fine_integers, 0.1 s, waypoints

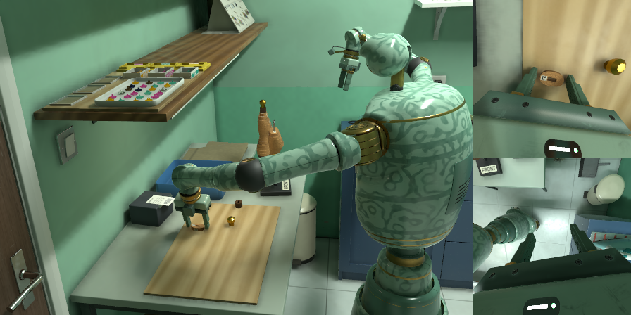R 481 -434 322, 11 23 -97, 70 -71 -9, 70. L 562 420 25, 10 -23 -97, -92 -38 0, 57. Base. Camera -478 1397 843, 61 -70 -38, -77 -64 -5
48094,-43401,32213,-27421,-11042,-2880,6954,56188,42016,2520,24824,-16586,3149,5674,0,0,0

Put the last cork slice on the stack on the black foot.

48029,-43422,32229,-27449,-11036,-2873,6954,56215,41973,2465,24894,-16510,3073,4221,-7,-6,-1
